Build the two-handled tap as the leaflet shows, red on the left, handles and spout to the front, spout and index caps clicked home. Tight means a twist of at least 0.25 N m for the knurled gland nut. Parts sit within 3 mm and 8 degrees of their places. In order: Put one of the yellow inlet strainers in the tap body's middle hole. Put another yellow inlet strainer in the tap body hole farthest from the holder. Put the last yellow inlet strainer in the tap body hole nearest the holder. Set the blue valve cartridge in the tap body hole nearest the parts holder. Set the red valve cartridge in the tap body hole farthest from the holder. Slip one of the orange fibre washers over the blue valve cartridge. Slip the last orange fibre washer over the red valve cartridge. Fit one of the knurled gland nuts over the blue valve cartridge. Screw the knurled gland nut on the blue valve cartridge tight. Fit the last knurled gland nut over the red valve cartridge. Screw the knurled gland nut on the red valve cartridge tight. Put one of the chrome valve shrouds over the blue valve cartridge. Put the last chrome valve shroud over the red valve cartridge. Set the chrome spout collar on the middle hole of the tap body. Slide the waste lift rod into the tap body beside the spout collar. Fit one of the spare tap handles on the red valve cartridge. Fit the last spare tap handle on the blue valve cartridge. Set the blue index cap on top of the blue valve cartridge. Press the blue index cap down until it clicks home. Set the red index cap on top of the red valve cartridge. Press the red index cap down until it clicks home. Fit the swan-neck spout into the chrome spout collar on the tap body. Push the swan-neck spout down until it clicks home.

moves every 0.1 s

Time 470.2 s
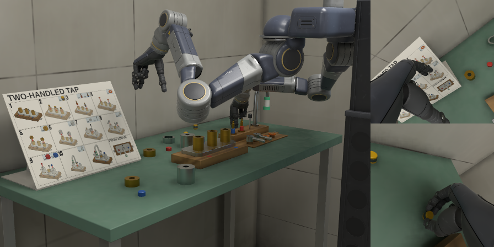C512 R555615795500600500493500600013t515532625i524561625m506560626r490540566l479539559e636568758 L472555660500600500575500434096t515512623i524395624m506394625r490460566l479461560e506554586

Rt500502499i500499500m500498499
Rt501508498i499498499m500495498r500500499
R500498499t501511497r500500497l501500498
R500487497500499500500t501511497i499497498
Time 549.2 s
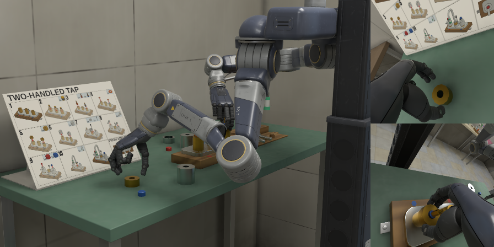C512 R537595700500600500512500401037t515521624i524573625m506573625r491541557l479540552e600539745 L460610609500600500598500482058t515490624i524417625m507416625r490460566l479461559e533583546

R501500500500554500500e553504508
R501500500500553500500
R500500500501551500500r500501499l500501499
R500500500501548500500e533485501
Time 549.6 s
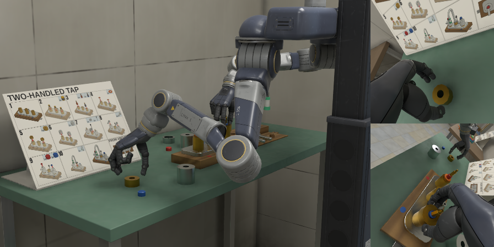C512 R537595700501600500437501422037t515521624i524573625m506573625r490542556l478541551e622539747 L460609609500600500598500482058t515490624i524417625m507416625r490460566l479461559e533583546

R500500500500542500500
R500500501500536500500e510472501
R500500501500533500500e502470502
R501500500500532500500
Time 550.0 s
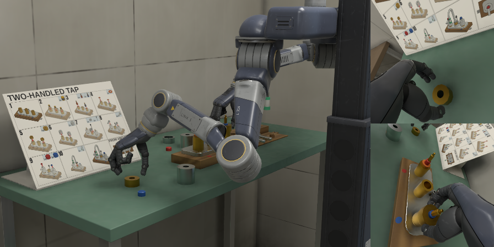C512 R537595700500600500406500466037t515520624i524573625m506573625r490542556l478542551e628528747 L460610609500600500598500482058t515490624i524417625m507416625r490460566l479461559e533583546

R501500500500532500500
R501500500500533499500
R501500500500534499500
R500500500501541500500e470527500
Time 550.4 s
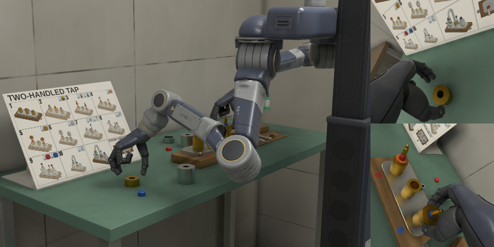C512 R537595700501600499401501517037t515521624i524573625m506573625r490542556l478542551e624534747 L460610609500600500598500482058t515490624i524417625m507416625r490460566l479461559e533583546

R500500501501548500500e452526496
R500500501500552500500
R500500501500554499500e435524484
R501501501500555499500e432501481
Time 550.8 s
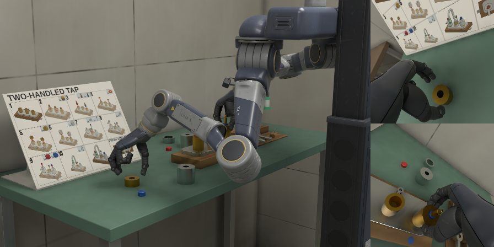C512 R537595700500600499443501582037t515520624i524572625m506573625r490542556l478542551e601545743 L460610609500600500598500482058t515490624i524417625m507416625r490460566l479461559e533583546

R501500500501552499500e439482482
R501500500501533499500e462484486
R501500500500513499500t504529491m499486495r500501500
hold
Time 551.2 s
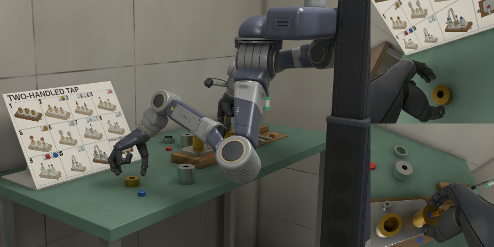C512 R537595700500600500480500598037t514520624i524572625m506573625r490542556l478542551e584540738 L460610609500600500598500482058t515490624i524417625m507416625r490460566l479461559e533583546

R502500501
Rt503524494i499489498m500489497
Rt501509498i500496499m500496499
Rt499500500i500501500m500501500
Rt499498500i500502500m500502500
